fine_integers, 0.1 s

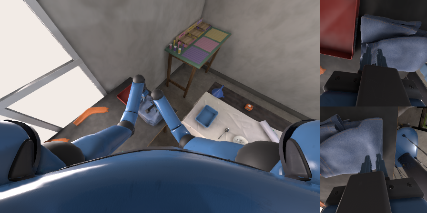R 451 16 128, 0 0 -100, -59 -80 0, 15. L 566 136 129, 0 1 -100, -59 -81 0, 15. Base. Head 0 62. Camera 95 0 880, 47 0 -88, 0 -100 0
45114,1566,12775,29802,-9816,55,1517,56630,13648,12883,-29810,9755,54,1459,0,0,0,-11,10821

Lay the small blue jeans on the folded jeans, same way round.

44933,1267,11144,29806,-9844,70,1517,56949,14152,11348,-29809,9754,35,1459,-3,2,-6,-15,10818
